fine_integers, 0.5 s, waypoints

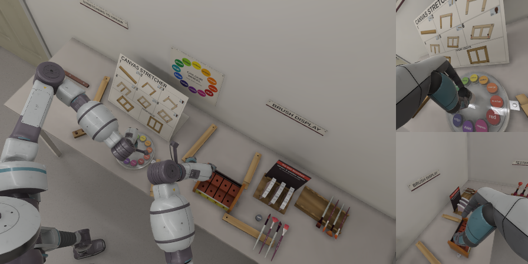R 706 134 443, 31 48 -82, 82 -57 -2, 30, tips 21 23 153, 21 93 155, 9 54 93. L 459 424 94, -1 0 -100, -26 -97 0, 15, tips 22 -32 153, 23 -79 154, 9 -56 79. Base. Camera 451 -248 1682, 20 38 -90, 96 -27 10
70606,13351,44329,-24333,-12667,-7522,3044,2119,2308,15348,2143,9335,15502,883,5449,9295,45903,42403,9380,-31117,4106,93,1485,2179,-3229,15289,2330,-7910,15447,891,-5600,7857,0,0,0

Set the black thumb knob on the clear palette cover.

70619,13353,44321,-24334,-12667,-7520,3042,2141,2282,15354,2131,9270,15463,800,5384,9261,45946,42359,8395,-31116,4106,82,58,2480,-5250,14775,2626,-6032,14804,892,-5612,7864,0,1,1
